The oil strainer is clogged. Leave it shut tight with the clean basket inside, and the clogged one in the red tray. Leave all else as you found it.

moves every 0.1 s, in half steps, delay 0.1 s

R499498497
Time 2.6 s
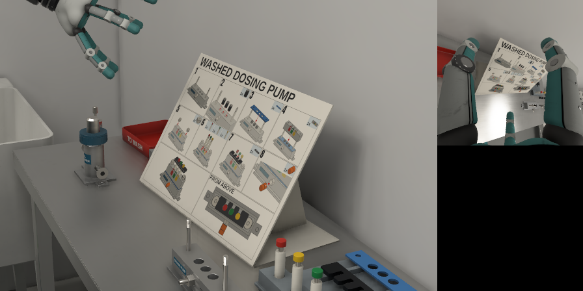C520 R458577608587550498491512401158t500410647i585472647m553573647r447573647l415472647e373473544

R499500497506504501500t500504500i496501500m498497500r502497500l504501500
R497502498514510504500t500507500i493502500m496494500r504494500l507502500
R493506500524520507500t500510500i491503500m494492500r506492500l509503500
R490510501533530511500t500510500i491503500m494492500r506492500l509503500
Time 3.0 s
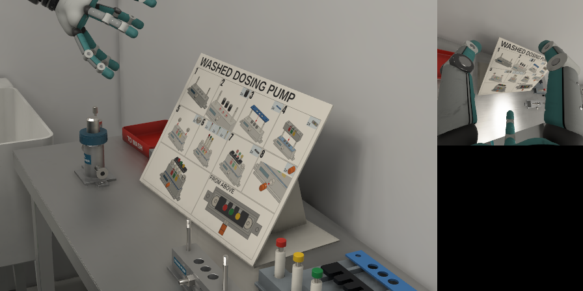C520 R458577608586552497485519403152t500416647i580474647m549568647r451568647l420474647e373473544

R490512501539538512500t500508500i490503500m494492500r506492500l510503500
R490512501542542512500t500506500i490503500m494492500r506492500l510503500
R488512500544542513500t500505500i490504500m494491500r506491500l510504500
R488512500542542512500t500506500i490504500m494491500r506491500l510504500
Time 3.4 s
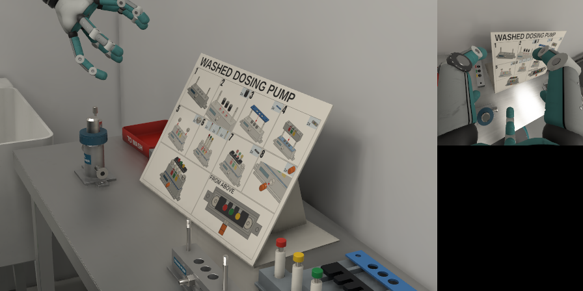C520 R455580609579561490457543421128t500427647i567478647m542558647r458558647l433478647e373474546

R488512500540544511500t500507500i490504500m494491500r506491500l510504500
R490514501540546511500t500508500i489503500m493491500r507491500l510503500
R490512501539546512500t500508500i489503500m493491500r507491500l511503500
R490512501538548511500t500508500i496501500m497497500r503497500l504501500
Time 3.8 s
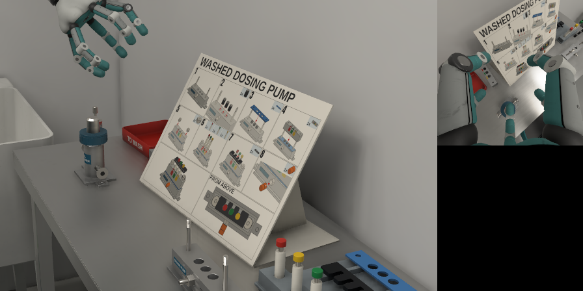C520 R453584609569571486431558457104t500435647i555482647m534547647r466547647l445482647e374474547

R489512498536548510500t500508500i496501500m497496500r503496500l505501500
R489512498536548510500t500508500i497501500l503501500
R491512499536550510500t500502499i494502499m497495499r503495499l506502499
R490512501533552511500t500512498i480507496m488483496r512483496l520507496
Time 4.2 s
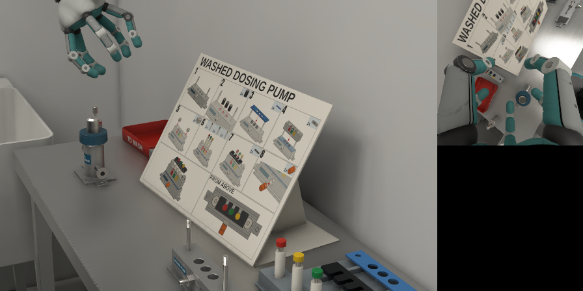C520 R450587609557580483419558501090t500445647i550484647m530542647r469542647l450484647e376475548

R488512500531552510500t500503500i499500500m500499500r500499500l501500500
R491512499531552510500i505498501m503504501r497504501l495498501
R489512498529552510500
R489512498528552512500t500499500
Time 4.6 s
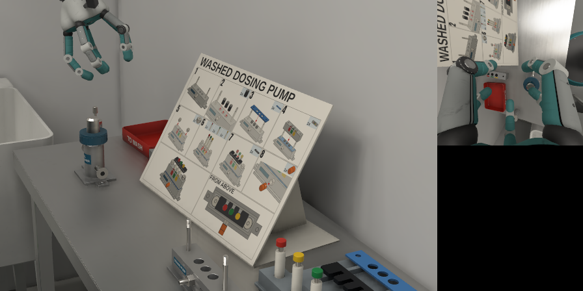C520 R448591610544588483425546546082t500449647i546485647m528539647r471539647l454485647e378475549

R490512501526554511500
R491512499524556510500
R491512499523556512500
R491510499523554512500
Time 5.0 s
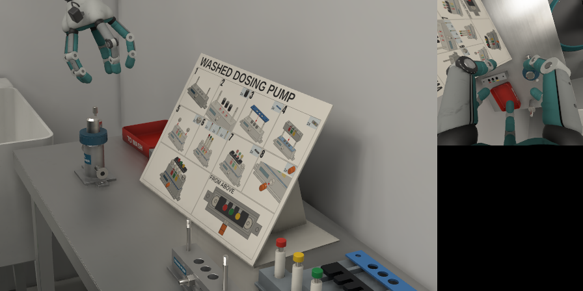C520 R445594611530594485449529581086t500449647i548484647m530541647r470541647l452484647e380476550

R489512498522556511500
R489512498520556512500
R489512498518556513500
R489512498517558515500
